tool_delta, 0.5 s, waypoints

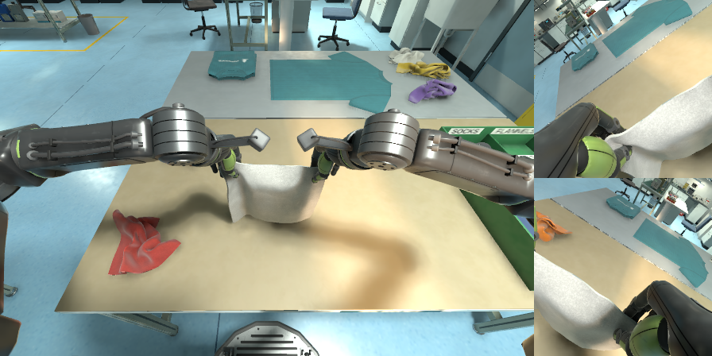R 110 392 331, -17 99 -2, -4 2 100, 0, tips 14 43 122, 16 58 125, 4 57 124, -12 53 121, -28 55 109. L -76 388 335, 10 99 -1, -5 -1 -100, 0, tips 17 -50 121, 23 -59 127, 3 -53 124, -13 -50 122, -27 -52 109. Base. Head 0 50. Camera 1442, 0 77 64, 100 0 0

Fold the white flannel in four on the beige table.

R500500500t505530483i503480492m500492496r500500500l500500500 L500500500500500500501t503474484i496524490m502508496r500500500l500500500 B500500500
